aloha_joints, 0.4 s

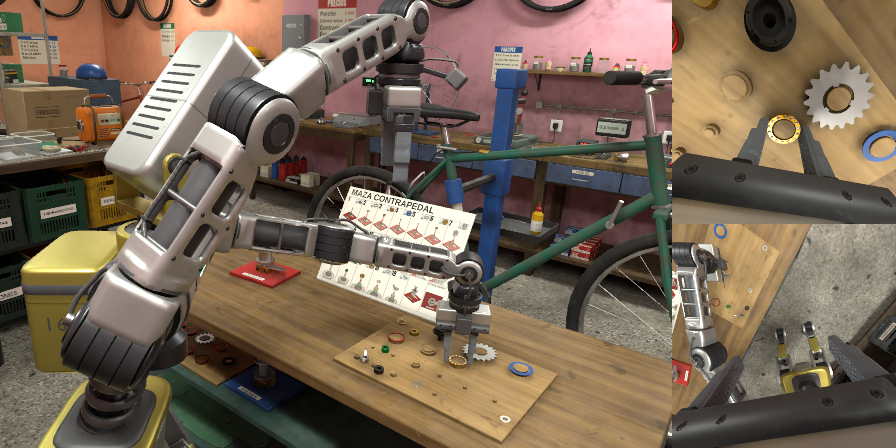R joints 150 -12 -132 39 -15 112 -138, 403 26 497, 0 0 -100, 0 -100 0, 110. L joints 76 18 -76 33 -105 84 91, 614 239 30, 0 -1 -100, 97 -24 0, 39. Torso joints 406. Base. Camera 257 -782 661, 7 95 -31, 100 -6 3
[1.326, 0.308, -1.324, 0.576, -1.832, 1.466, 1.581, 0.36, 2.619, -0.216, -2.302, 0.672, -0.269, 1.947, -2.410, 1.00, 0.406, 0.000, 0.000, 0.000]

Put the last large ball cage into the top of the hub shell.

[1.334, 0.317, -1.325, 0.598, -1.833, 1.477, 1.593, 0.01, 2.620, -0.216, -2.302, 0.674, -0.269, 1.946, -2.410, 1.00, 0.406, 0.000, 0.000, 0.000]
